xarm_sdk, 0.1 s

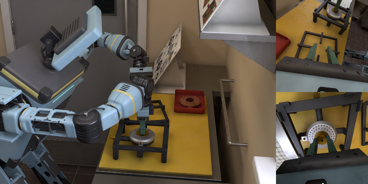R 493 72 101, 0 1 -100, -38 93 1, 29. L 384 362 119, 40 -68 -62, -86 -52 1, 34. Base. Camera 1033 -1342 1057, -33 83 -46, 93 37 1
right.set_servo_cartesian([493.0, 72.4, 101.3, 179.4, 0.4, -157.9])
right.set_gripper_position(224)
left.set_servo_cartesian([383.7, 361.6, 118.8, 179.1, -51.9, -58.3])
left.set_gripper_position(261)
base.move(0.0, 0.0, 0.0)

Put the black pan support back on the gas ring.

right.set_servo_cartesian([492.9, 72.6, 100.4, 179.6, -0.1, -186.4])
right.set_gripper_position(7)
left.set_servo_cartesian([383.8, 361.6, 118.7, 179.1, -51.9, -58.3])
